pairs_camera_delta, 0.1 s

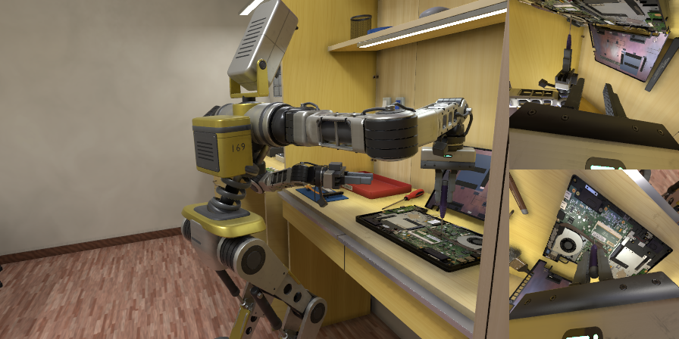R 469 67 818, 6 97 22, -89 -5 45, 13. L 336 28 982, 90 4 -43, 43 -22 88, 36. Base. Camera 399, -5 -97 -22

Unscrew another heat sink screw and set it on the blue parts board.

R: position x=+0 y=+0 z=+0 rotation rx=+1.6 ry=+28.7 rz=+6.4 grip=-13 | L: position x=+0 y=+0 z=+0
